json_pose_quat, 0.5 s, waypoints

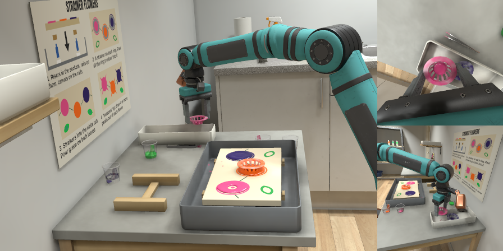R 681 -555 89, 0 0 -100, 85 53 0, 73. Camera 543 1062 550, 10 -95 -29, -99 -8 -8
{"arm": {"position": [0.681, -0.555, 0.089], "rotation": [0.000, 0.482, 0.876, -0.002], "gripper": 0.073}}

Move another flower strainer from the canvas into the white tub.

{"arm": {"position": [0.683, -0.554, 0.055], "gripper": 0.067}}
